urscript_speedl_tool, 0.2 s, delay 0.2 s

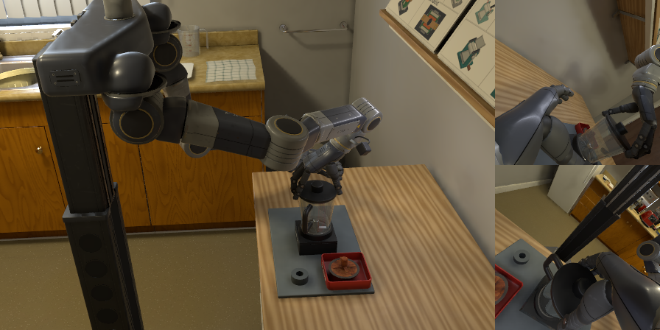R 157 749 1142, 0 100 0, -100 0 -9, 96, tips 15 -9 124, 22 107 124, 4 103 125, -13 100 122, -28 100 105. L 170 778 1303, -8 -1 -100, -100 0 8, 96, tips 15 25 116, 21 -119 116, 4 -119 117, -13 -120 114, -28 -116 93. Base. Camera 929, -2 50 87, 100 4 0

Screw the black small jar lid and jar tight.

speedl(in_tool([0.002, 0.006, 0.005, -0.03, -0.01, 1.94]), a=5) # right
rq_move(32) # right
set_thumb([0.000, 0.000, 0.000]) # right
set_index([0.000, 0.000, 0.000]) # right
set_middle([0.000, 0.000, 0.000]) # right
set_ring([0.000, 0.000, 0.000]) # right
set_little([0.000, 0.000, 0.000]) # right
speedl(in_tool([0.000, 0.000, 0.000, 0.00, 0.00, 0.00]), a=5) # left
rq_move(0) # left
set_thumb([0.000, 0.000, 0.000]) # left
set_index([0.000, 0.000, 0.000]) # left
set_middle([0.000, 0.000, 0.000]) # left
set_ring([0.000, 0.000, 0.000]) # left
set_little([0.000, 0.000, 0.000]) # left
set_base([0.000, 0.000, 0.00])
